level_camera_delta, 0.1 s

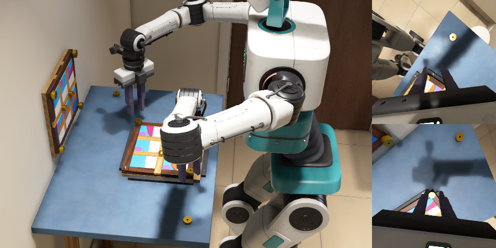R -151 1134 1577, 0 100 0, 74 0 67, 33. L 27 1136 1259, 2 100 -2, -78 1 -62, 42. Base. Camera 1207, 1 60 80, 100 -1 0

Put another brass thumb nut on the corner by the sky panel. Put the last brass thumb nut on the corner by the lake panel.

R489500523500463500505 L497505440496461497500 B500500500
